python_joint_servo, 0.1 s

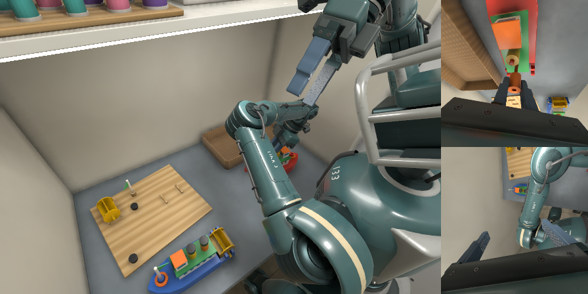R joints 144 0 -67 71 -39 86 -98, 196 159 544, -5 54 -84, 24 -81 -53, 110. L joints 109 -11 -105 84 100 -98 -26, 397 -58 136, 20 39 -90, -90 45 0, 23. Torso joints 379. Base. Camera 18 450 710, 60 -42 -68, -56 -83 2
right.servo_j([2.514, -0.008, -1.166, 1.231, -0.687, 1.500, -1.710])
right.gripper.move(0.110)
left.servo_j([1.903, -0.191, -1.832, 1.471, 1.741, -1.704, -0.451])
left.gripper.move(0.023)
torso.move(0.379)
base.move(0.000, 0.000, 0.000)

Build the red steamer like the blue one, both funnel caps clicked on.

left.servo_j([1.871, -0.198, -1.856, 1.474, 1.715, -1.680, -0.436])
left.gripper.move(0.016)
